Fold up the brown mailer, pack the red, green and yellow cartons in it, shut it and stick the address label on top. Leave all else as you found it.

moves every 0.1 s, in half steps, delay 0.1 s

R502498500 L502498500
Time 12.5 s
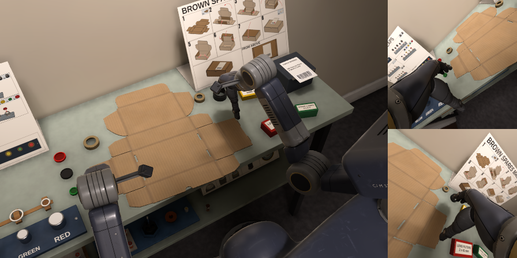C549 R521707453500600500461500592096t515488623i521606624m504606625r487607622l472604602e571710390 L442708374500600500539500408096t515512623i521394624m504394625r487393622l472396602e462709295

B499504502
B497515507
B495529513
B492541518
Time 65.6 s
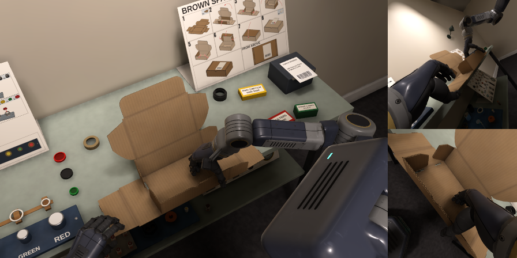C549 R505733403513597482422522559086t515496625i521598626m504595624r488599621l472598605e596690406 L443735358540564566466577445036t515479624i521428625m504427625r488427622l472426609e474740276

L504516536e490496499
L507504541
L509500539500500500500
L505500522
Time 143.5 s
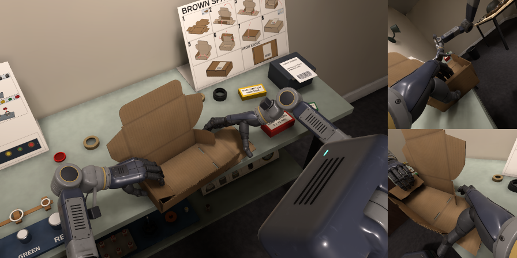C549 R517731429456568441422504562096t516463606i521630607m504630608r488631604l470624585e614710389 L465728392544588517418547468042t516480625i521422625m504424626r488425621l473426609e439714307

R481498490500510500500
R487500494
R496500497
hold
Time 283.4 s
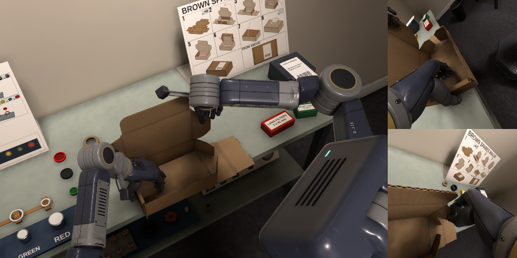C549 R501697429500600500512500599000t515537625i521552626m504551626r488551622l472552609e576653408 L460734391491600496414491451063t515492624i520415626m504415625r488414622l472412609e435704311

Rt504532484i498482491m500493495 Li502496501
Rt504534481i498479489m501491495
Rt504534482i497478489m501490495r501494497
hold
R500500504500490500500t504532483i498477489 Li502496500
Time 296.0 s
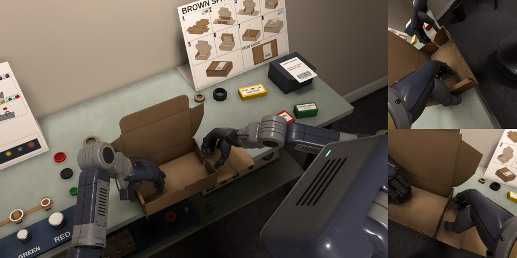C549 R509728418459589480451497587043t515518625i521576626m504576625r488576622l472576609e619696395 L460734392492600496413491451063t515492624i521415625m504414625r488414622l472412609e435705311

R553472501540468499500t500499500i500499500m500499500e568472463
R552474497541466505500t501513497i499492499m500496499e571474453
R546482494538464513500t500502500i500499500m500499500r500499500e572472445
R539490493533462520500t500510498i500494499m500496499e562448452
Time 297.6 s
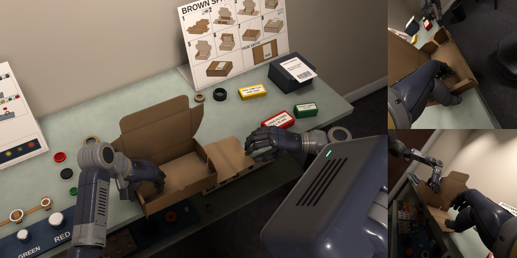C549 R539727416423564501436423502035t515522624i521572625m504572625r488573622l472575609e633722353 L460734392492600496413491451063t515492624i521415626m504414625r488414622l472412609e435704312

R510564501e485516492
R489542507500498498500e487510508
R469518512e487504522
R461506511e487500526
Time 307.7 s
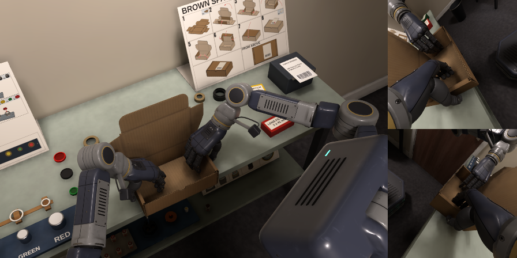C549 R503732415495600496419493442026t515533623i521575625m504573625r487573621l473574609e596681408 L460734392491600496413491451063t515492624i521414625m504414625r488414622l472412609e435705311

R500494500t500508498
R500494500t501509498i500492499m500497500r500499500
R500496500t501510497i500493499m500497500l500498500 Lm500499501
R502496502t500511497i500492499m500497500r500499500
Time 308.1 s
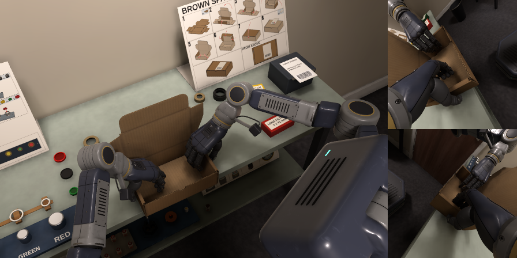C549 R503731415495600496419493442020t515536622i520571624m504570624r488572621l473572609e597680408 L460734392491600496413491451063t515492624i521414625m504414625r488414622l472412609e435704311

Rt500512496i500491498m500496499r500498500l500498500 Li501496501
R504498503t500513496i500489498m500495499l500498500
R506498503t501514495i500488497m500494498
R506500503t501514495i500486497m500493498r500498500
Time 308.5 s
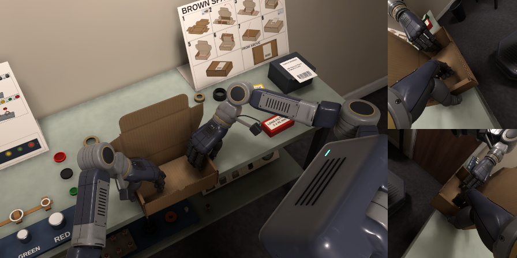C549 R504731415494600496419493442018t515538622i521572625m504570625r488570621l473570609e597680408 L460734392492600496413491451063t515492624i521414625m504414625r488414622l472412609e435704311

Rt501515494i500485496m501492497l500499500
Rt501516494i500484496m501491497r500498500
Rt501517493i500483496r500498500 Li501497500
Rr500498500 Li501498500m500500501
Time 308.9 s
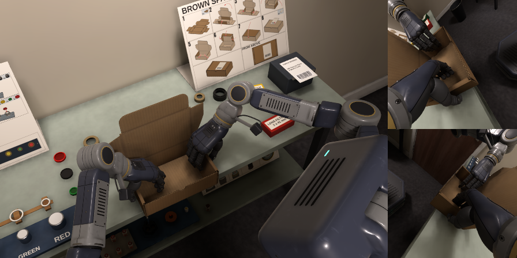C549 R504731415494600496419493442017t516539622i521572625m504570625r488568621l473568609e597681408 L460734391492600496413491451063t515492624i521414625m504414625r488414622l472412609e435704311

R506500503t501519492i500482495m500490497r500497500 Lm501501501
R506498503i500481495
R509494505t501520491r500497499 Li501498501
hold
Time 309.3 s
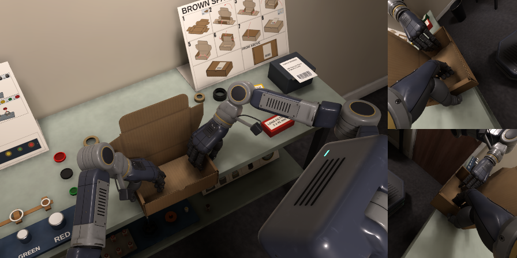C549 R504731415494600495419493442016t516539622i521572625m504570625r487567621l473568609e597681407 L460734392492600497413491451063t515492624i521414625m504414625r488414622l472412609e435705311

Rt501522490i499479494m500488496r500496499l500499500 Lm500501501
Rt501523489i499479494
Rt502524488i499479493m501489496l500498500
Rt502525488i499480493m501490497r501497500l500498500 Li501499500
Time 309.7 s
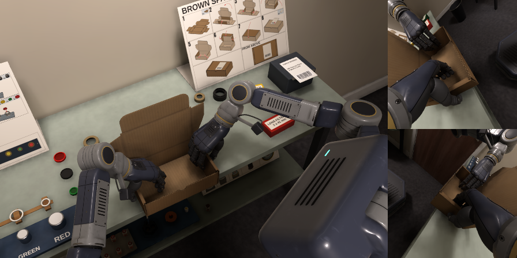C549 R505731416495600496419493442008t515542622i521566625m504565624r487564620l473567609e598681407 L461734392492600496413491451063t515492624i521414626m504414625r488414622l472412609e435705312

Rl500498500
Ri499484494r500498500l500498500
Rt502523488i500483494m500493498r500498500l500498500
Ri500482494r500498500l500498500
R498500500m500492497r500498500 Lm499500501
R498506498e498498500
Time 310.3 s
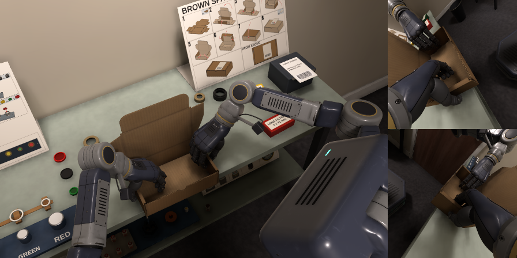C549 R505731416495600496419493442003t515544621i521564624m504562624r488561621l473564609e598680407 L461734392492600496413491451063t515492624i521414625m504415625r488414622l472412609e435705312

R500510498t502524488i499482493m500492497r500497499l500499500e500498500 Li501499501
R498514498 Li501499501
R498516498
R498518500
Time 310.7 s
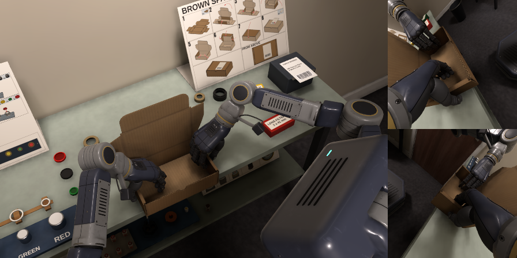C549 R505731416494600496419492442003t515544622i521563624m504561624r488560620l473563609e598680407 L461734391491600496413491451063t515492624i520414625m504415625r488414622l472412609e435704312

hold
hold
R500516500t501521490i499485495
R500514500t500514495i499489497m500495498r500499500 Lm500499501
Rt499507498i499493498m500497499r500500501 Li502499501
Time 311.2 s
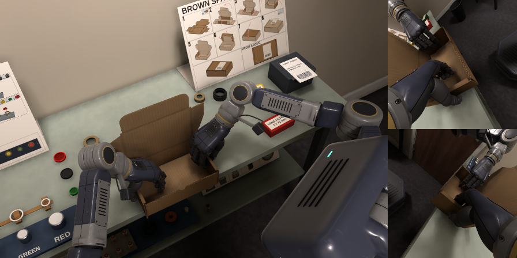C549 R505731416493600496419492442003t515544622i521563624m504561624r488560620l473563609e598680407 L461734391492600496413491451063t515492624i520414625m504415625r488414622l472412609e435704312

Rt499504499i500495499m500498499 Lm501499501
Rt499503499i500496499m500499500 Li502500501
Rt500502499i500497499
Rt500501500i500498500m501500500
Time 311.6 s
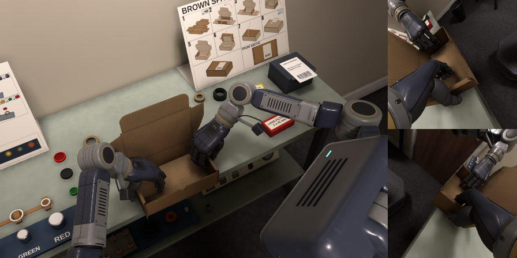C549 R505732416494600496419493442005t515542623i521563625m504562624r488560622l473563609e598681407 L461734392492600496413491451063t515492624i521414626m504414625r488414622l472412609e435704312

Rt499500500i500499500
Ri500498500l500499500
Rt500501500
Li501501500
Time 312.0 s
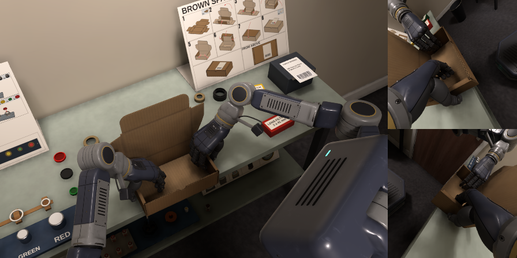C549 R505733416494600496419493442007t515541623i521564625m505562624r488560622l473562609e598681407 L461734392492600496413491451063t515492624i521414626m504414626r488414622l472412609e435704312

Rt501500500m499500501 Lm499500500
R500502500t501502499m499500500
R497500506t501507498i500495499m500498500r500499500 L495522495
R492498515t501509497i500494498 L496518497
R489498524r500498499 L492514503
R485498528t499507497i499493498m500497499l500499500 L487512512
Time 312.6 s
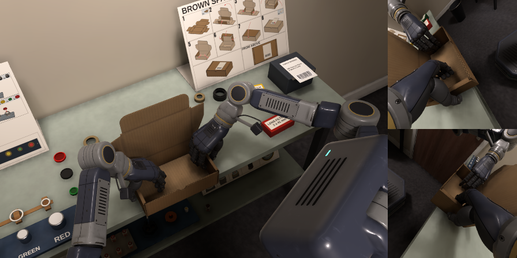C549 R504733418495600495419493442005t517543623i522564625m504562625r488560622l473562609e595681408 L460734392491599495413490451063t515492624i521414625m504415625r488414622l472412609e435704313

R484498532m500496499r500497499 L481512525
R484498534 L476512537i500503500
R484498532 L471512544i499505500m500499501
R486498530e466490504 L473512540i498505500
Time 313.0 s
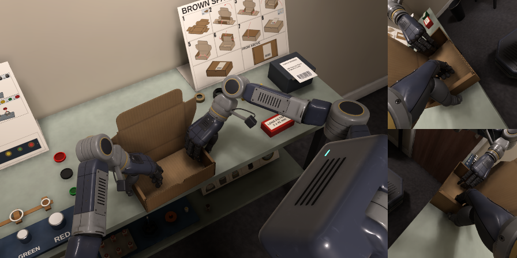C549 R500733425495600495419493442005t516542623i521563625m504562625r487561622l473561609e588681408 L457734398491599494413489452064t515492624i524412625m504415625r488414622l472412609e436699320

R490498517 L481512525i498505500
Li497505500
hold
hold
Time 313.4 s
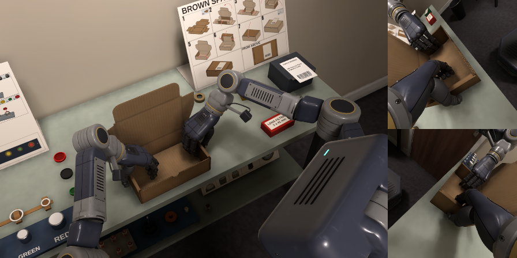C549 R499733428495600496419493442005t515542623i521563625m504562625r487560622l473561609e586680409 L454734403490599494413488452062t515492624i522416625m505415625r488414622l472412609e437697322

Rt500506498i500496499m500498499 L489500493i498502500m498499501
Rt500502500i500499500m500499500r500499500 L483484492
R502496500t500499500i500501500m500501500r500501500l500501500 L487452494i500499500
R502496498t500498500i500502500m500503500r500503500l500503500 L495424495i501497500m500501499e487456510
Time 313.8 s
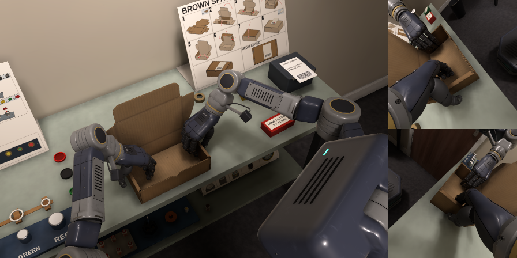C549 R498733428495600496419493442006t516541624i521563625m504562625r487560622l473561609e586679409 L452732402489599493413487452061t515492624i520418625m503414626r488414622l472412609e436695322

R501496496t500497500i500504500m500504500r500504500l500504500 L497414492m501501499
Rt500496500i500504500m500505500r500505500l500505500 L491418489502498498500
R500498498t500483500i500512500m500511500r500510500l500511500 L469432478507492489500
R500492498t500475501i500519500m500518500r500516500l500514501 L445448465512486482500
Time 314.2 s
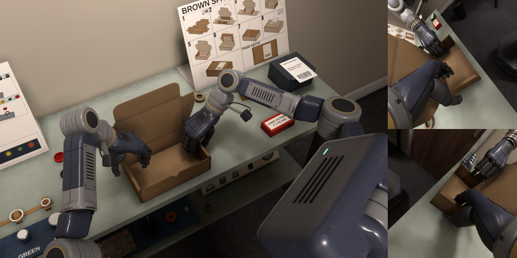C549 R499732428494600496419493442015t515537623i521567625m504567625r487565622l473566609e586679409 L450713401490599495414489450062t515492624i521415625m504415625r488414622l472412609e432688321

R498464496t500476501i500517500m500516500l500517500 L428460453515480478500
R500434496t500484500i500508500r500512500 L421466445517480476500e476520435
R504422498r500507500 L418468444519480475500e478516436
R512426500l500504500 L425470449517480476500
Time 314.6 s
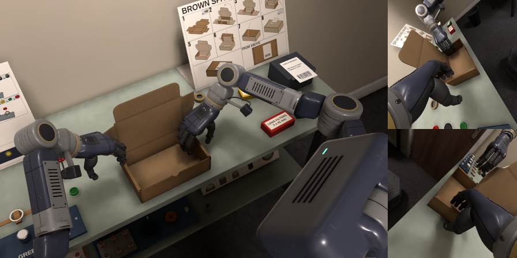C549 R498722428494600496419493442058t515511624i521585625m504584625r487582622l473584609e587674409 L434705391507599507422510438062t515492624i521415625m504415625r488414622l472412609e427692307

R531434504 L456482469510488485500
R551444508e532472500
R568452512e546474496 L504500500
R572458511e546480494
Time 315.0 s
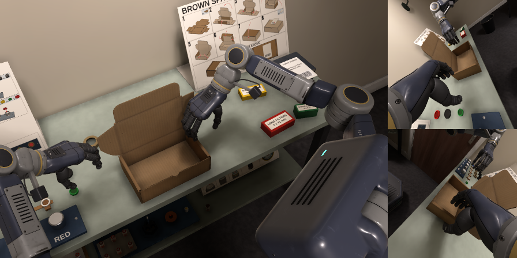C549 R504710429495600496419493442060t515509624i521585625m504585625r487585622l473587609e591669409 L426701386516598515428522434062t515492624i521415625m504415625r488414622l472412609e426693303

R547474504e526492497
R516492500e504500500
Re494500501
hold
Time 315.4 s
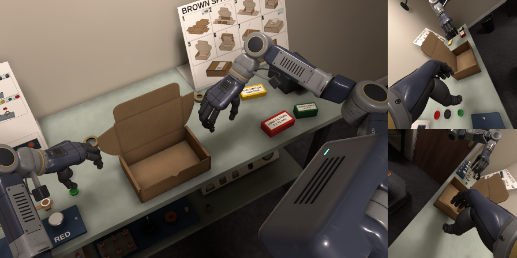C549 R514704431494600496419493442060t515509624i521585625m504585625r487585622l473587609e599666408 L426702386515598514428521434062t515492624i521415625m504415625r488414622l472412609e426693303

hold
hold
L502498498
R504500498 L502498498
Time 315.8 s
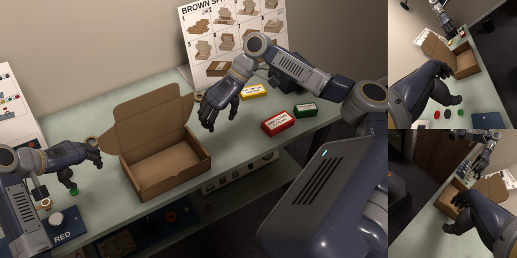C549 R514704431495600496419493442060t515509624i521585625m504585625r487585622l473587609e599666408 L426702386515598514428521434062t515492624i521415625m504415625r488414622l472412609e426693303

hold
hold
R502498498 L502498498
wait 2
R502500498
R506502499500504498500
R512508502499510492500e502512502
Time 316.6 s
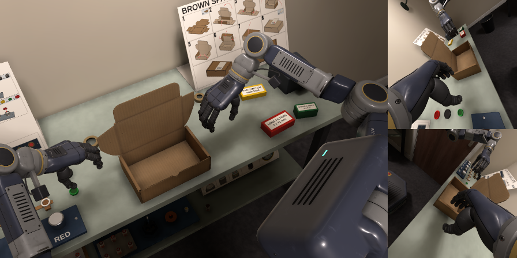C549 R515704431495600496418494443060t515509624i521585625m504585625r487585622l473587609e599666408 L426701386515598514428521434062t515492624i521415625m504415625r488414622l472412609e426693303

R521514505500516488500e504524500 Le502498502
R528518511500524484500e510530497
R534520518500532482500e510536497
R539520523501540480500e511542495
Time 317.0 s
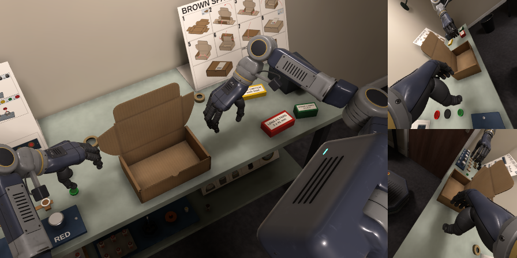C549 R520708433505600495410502455060t515509624i521585625m504585625r487585622l473587609e601670408 L426701386515598514428521434062t515492624i521415625m504415625r488414622l472412609e426693303

R544520529503548479500e513546492
R549516534503556479500e515550488
R555512539506562483500e516550486
R560510543506568487500e516550484
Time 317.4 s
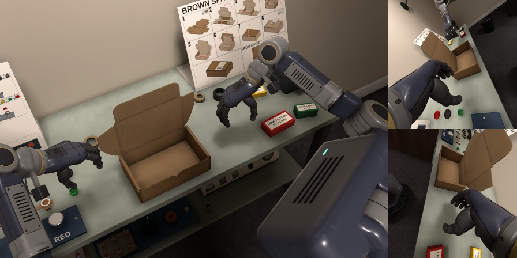C549 R532712441518598492402518500060t515509624i521585625m504585625r487585622l473587609e606683405 L426701386515598514428521434062t515492624i521415625m504415625r488414622l472412609e426693303

R562506547507572489500e512550482
R565504548507574493500e510546483
R566500544508572497500e508542483
R565498538508566499500e508538483
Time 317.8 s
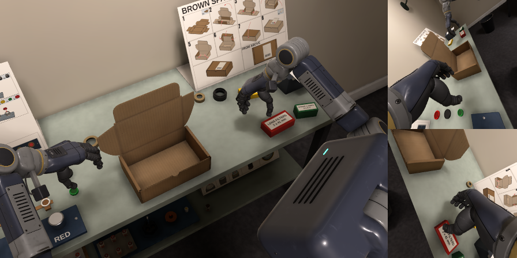C549 R546713452517598486418522553060t515509624i521585625m504585625r487585622l473587609e609694401 L426701386515598514428521434062t515492624i521415625m504415625r488414622l472412609e426693303

R561498533506558501500e504534483 L502498498
R552496526506550501500e502524488
R541496519504538501500e503516490
R528498511504522501500e499512494
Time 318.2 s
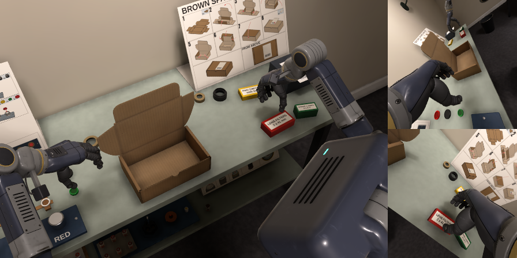C549 R557713458510598485444518581060t515509624i521585625m504585625r487585622l473587609e611700397 L426701386515598514428521434062t515492624i521415625m504415625r488414622l472412609e426693303

R512498502502510500500
hold
R500498498
hold
hold
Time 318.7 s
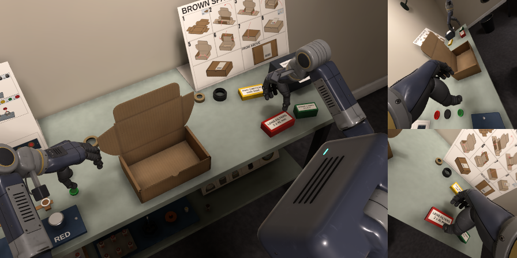C549 R559713459509598485448517584060t515509624i521585625m504585625r487585622l473587609e611701397 L426701386515598514428521434062t515492624i521415625m504415625r488414622l472412609e426693303

R501514496t500497500i500502500m500503500r500503500l500502500
R505540491
R509556491500498500500i500502500
R511560491
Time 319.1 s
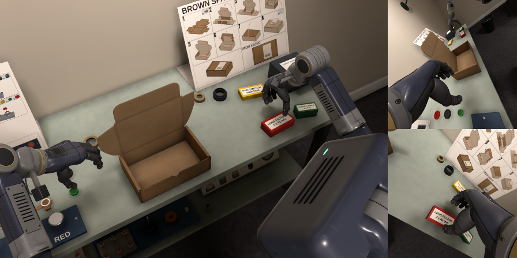C549 R560720458509598485447517583065t515507624i521586625m504587625r487587622l473589609e612706393 L426701386515598514428521434062t515492624i521415625m504415625r488414622l472412609e426693303

R507554489
R505544491
R505536493
R505532493
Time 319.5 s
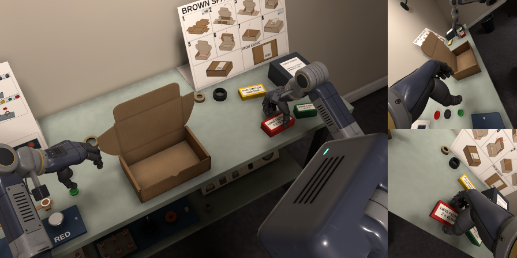C549 R561731456509598485447518583065t515507624i521587625m504587625r487587622l473589609e612712388 L426701386515598514428521434062t515492624i521415625m504415625r488414622l472412609e426693303

R503522494
R501510496
hold
hold
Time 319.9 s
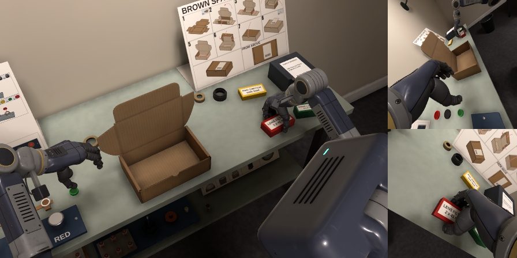C549 R561734456509598485447517583065t515507624i521587625m504587625r487587622l473589609e612714387 L426701386515598514428521434062t515492624i521415625m504415625r488414622l472412609e426693303

Rt500507500i500495500m500495500r500495500l500497500
hold
Ri500495500m500495500r500495500l500497500
Rt499505500i500495500m500495500r500495500l500496500
Ri500495500m500495500r500495500
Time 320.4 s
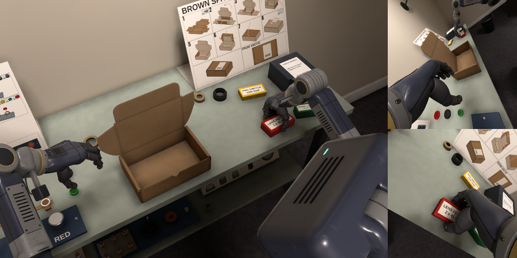C549 R561734456509598485447517583053t515513624i521581625m504581625r487581622l473585609e612714387 L426701386515598514428521434062t515492624i521415625m504415625r488414622l472412609e426693303

Rt500504500i500495500m500495500r500495500l500496500
Rt500501500i500499500m500501500r500495500l499494500
Rt501507500i500498500m499500500r500497500
Rt501514499i500495500m500499500r500499499
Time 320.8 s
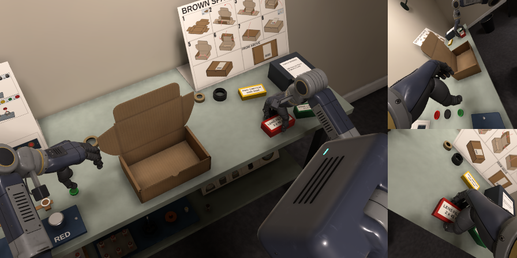C549 R561734456509598485447518583051t515513624i521579625m504580625r487577622l472578610e612714387 L426701386515598514428521434062t515492624i521415625m504415625r488414622l472412609e426693303

Rt501516498i500494499m500497499r500498499
Rt500516498i500492499m500495499l500499500
Ri500491499r501498500l500498500
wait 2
R497462504e502474520
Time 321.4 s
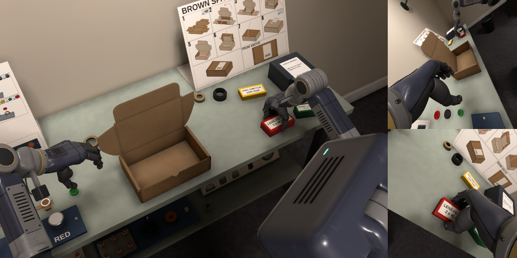C549 R561734456509598485447517583048t516516625i521579625m504579625r488578622l472576610e612714387 L426701386515598514428521434062t515492624i521415625m504415625r488414622l472412609e426693303

R493428509e501454538
R493416511
R491420507500498500500
R478430499500490500500
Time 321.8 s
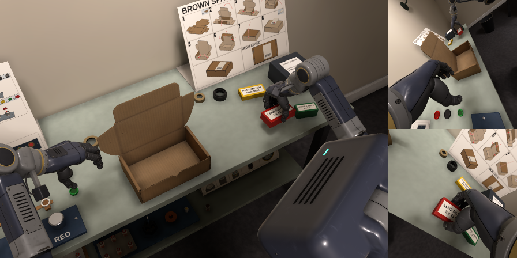C549 R560722458509598485447517583048t516516625i521579625m504579625r488578622l472576610e612707393 L426701386515598514428521434062t515492624i521415625m504415625r488414622l472412609e426693303

R462448489500480500500
R440470473500466500500
R420488460500454500500
R411498453500448500500e464492515
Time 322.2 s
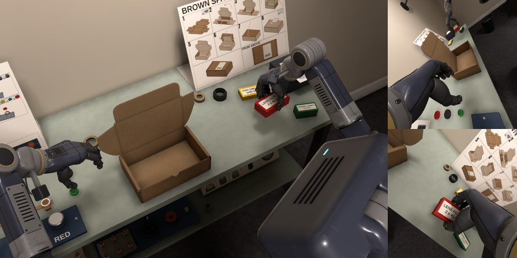C549 R549711454512598487431518571048t516516625i521579625m504579625r488578622l472576610e605700399 L426701386515598514428521434062t515492624i521415625m504415625r488414622l472412609e426693303

R411502451500446500500e462490515
R411502451500446500500
R409502451500448500500t499515498r500498500l501500500
R409500453500448502500
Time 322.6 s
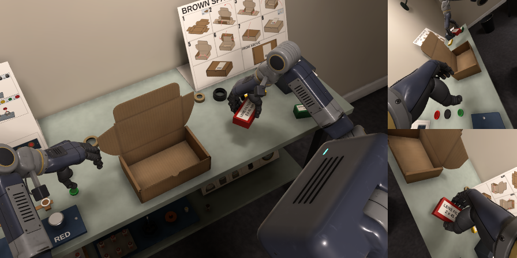C549 R529711444517598493409518537048t516516625i521579625m504579625r488578622l472576610e595698403 L426701386515598514428521434062t515492624i521415625m504415625r488414622l472412609e426693303

R411500451500446502500
R411500451500446502500
R411502451500448500500e433474510
R413502450500448500500
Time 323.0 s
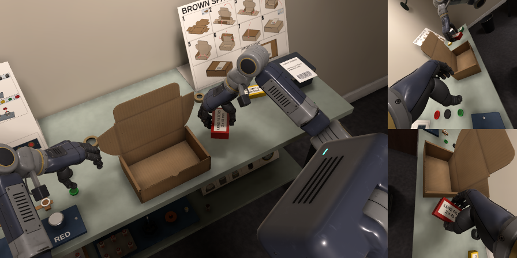C549 R509712434518598501402518497048t515516625i521579625m504579625r488578622l473576609e581694405 L426701386515598514428521434062t515492624i521415625m504415625r488414622l472412609e426693303

R413500452500446502500
R411500453500446502500
R420500454500452500500
R452500470500470500500
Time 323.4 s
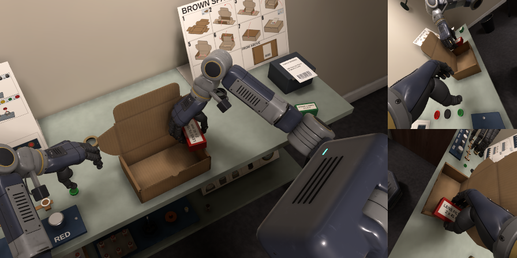C549 R489712424516598508411518458048t515516625i521579625m504579625r488578622l473576609e563688404 L426701386515598514428521434062t515492624i521415625m504415625r488414622l472412609e426693303

hold
hold
hold
hold
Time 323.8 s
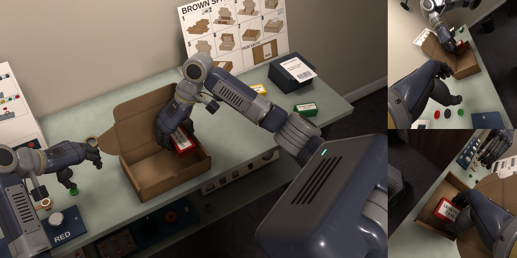C549 R485712421516598509415518450048t515515625i521579625m504579625r488578622l473576609e561687403 L426701385515598514428521434062t515492624i521415625m504415625r488414622l472412609e426693303

Rm501496500l499499500
R502512500
R502540502500498500500
R504558501500496500500
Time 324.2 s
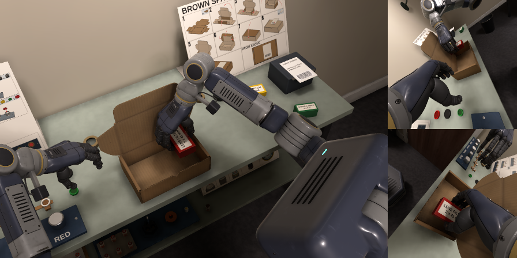C549 R485713421515598509415518450048t515515625i521579625m504579626r488578622l472576610e561688403 L426701385515598514428521434062t515492624i521415625m504415625r488414622l472412609e426693303

R502562500
R502558498e507524493
R504552498e507520495
R504540500
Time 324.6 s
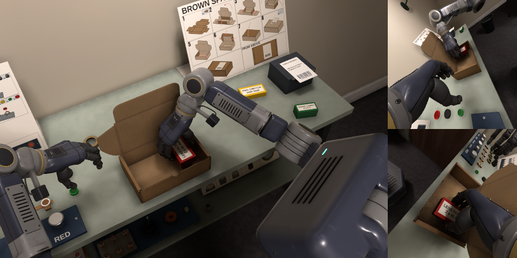C549 R485728422516598509416518449048t515515625i521579625m504579626r488578622l472576609e563695401 L426701385515598514428521434062t515492624i521415625m504415625r488414622l472412609e426693303

R504528500
R502516498
R502506498
hold
